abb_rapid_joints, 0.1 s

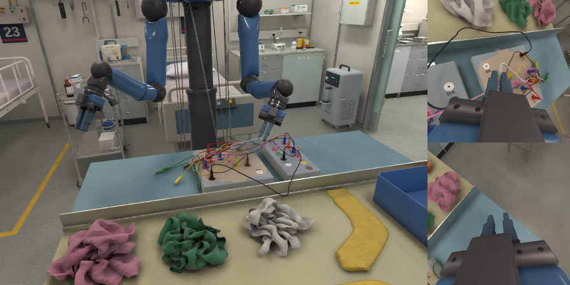R joints 42 3 122 0 -88 0, 432 -531 254, 45 -40 -80, -66 -75 0, 21. L joints 7 -2 108 37 -80 -30, 519 136 170, 45 -54 -71, -50 -81 30, 10. Torso joints 837. Base. Camera 1483 -238 630, -89 17 -42, 20 98 -3
T_ROB_R: MoveAbsJ [41.8,3.2,121.9,0.0,-88.2,-0.2], vmax, fine, tool0;
T_ROB_R: g_MoveTo 20.9;
T_ROB_L: MoveAbsJ [6.8,-1.6,107.6,36.7,-80.3,-29.5], vmax, fine, tool0;
T_ROB_L: g_MoveTo 9.8;
Set_torso [836.5];
Set_base [0.0,0.0,0.0];

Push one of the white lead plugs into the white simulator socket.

T_ROB_R: MoveAbsJ [41.8,3.2,122.0,0.0,-88.2,-0.2], vmax, fine, tool0;
T_ROB_L: MoveAbsJ [6.1,-0.2,102.5,35.6,-71.4,-38.2], vmax, fine, tool0;
T_ROB_L: g_MoveTo 0.0;
Set_base [-0.1,-0.1,0.0];
